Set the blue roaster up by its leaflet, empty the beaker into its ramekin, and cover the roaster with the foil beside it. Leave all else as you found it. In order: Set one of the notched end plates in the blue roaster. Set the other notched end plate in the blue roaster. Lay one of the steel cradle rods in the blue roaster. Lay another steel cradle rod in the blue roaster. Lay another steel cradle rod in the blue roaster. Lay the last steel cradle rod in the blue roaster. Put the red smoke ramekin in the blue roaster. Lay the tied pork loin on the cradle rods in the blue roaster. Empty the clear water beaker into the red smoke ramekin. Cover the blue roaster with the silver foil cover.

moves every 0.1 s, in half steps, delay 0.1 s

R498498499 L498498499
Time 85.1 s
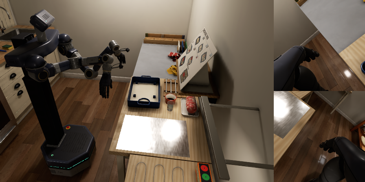C535 R448704541505600504484504401096t515488623i521606624m504606625r487607622l472604602e377671591 L467698637505600492476493403096t515512623i521394624m504394625r487393622l472396602e404700601

R498494499 L498494499
R496482499e503484499 L496482499e500482500
R496466499e503466499 L496466499e500466500
R498454499e503456497 L496452499e502456501
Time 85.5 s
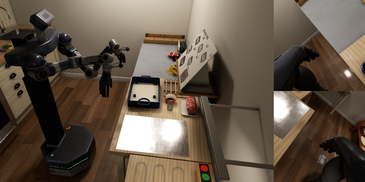C535 R448701541505600504484504401096t515488623i521606624m504606625r487607622l472604602e377670591 L467695637504600492476493403096t515512623i521394624m504394625r487393622l472396602e404699601

R498446499e505454498 L496446499e506450500
R498452499e505456498 L498452499e504454500
R497462497e503462497 L499460497e500460500
R497460497e503460497 L498458499e500460500
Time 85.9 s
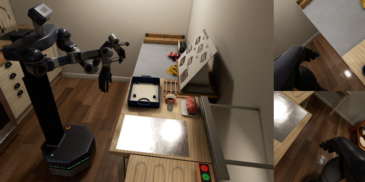C535 R448691541505600504484504401096t515488623i521606624m504606625r487607622l472604602e378660591 L467685637505600492476493403096t515512623i521394624m504394625r487393622l472396602e405689601

R498460499e503460499 L498458499e500460500
R498462499e503460499 L496460499e500462500
R496466499e503464499 L496466499e497464501
R496474499e501470498 L498476499e495470502
